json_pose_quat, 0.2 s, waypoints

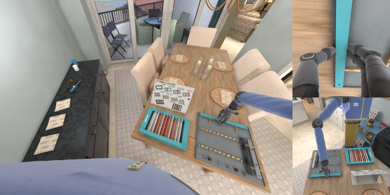R 877 -518 33, 0 0 -100, -100 3 0, 33, tips 0 -29 176, 15 27 178, -15 27 178. Base. Camera 132 19 975, 61 23 -76, 35 -94 -1
{"arm": {"position": [0.877, -0.518, 0.033], "rotation": [0.002, 0.697, -0.717, 0.001], "gripper": 0.033, "thumb": [0.000, -0.029, 0.176], "index": [0.015, 0.027, 0.178], "middle": [-0.015, 0.027, 0.178]}, "base": [0.000, 0.000, 0.000]}

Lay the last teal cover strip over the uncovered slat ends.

{"arm": {"position": [0.876, -0.519, 0.031], "rotation": [0.001, 0.697, -0.717, 0.003], "gripper": 0.030, "thumb": [0.000, -0.030, 0.176], "index": [0.015, 0.022, 0.178], "middle": [-0.015, 0.024, 0.178]}}
